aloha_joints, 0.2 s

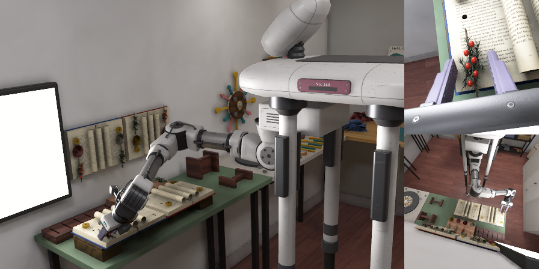R joints -8 96 -105 109 52 -97 -60, 620 410 86, 70 -1 -71, 0 -100 0, 41. Torso joints 549. Base. Camera -456 1153 723, 64 -73 -25, -76 -65 -5
[-0.146, 1.667, -1.824, 1.909, 0.903, -1.691, -1.043, 0.38, 0.549, 0.000, 0.000, 0.000]

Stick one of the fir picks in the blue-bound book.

[-0.146, 1.662, -1.830, 1.902, 0.901, -1.683, -1.045, 0.41, 0.549, 0.000, 0.000, 0.000]
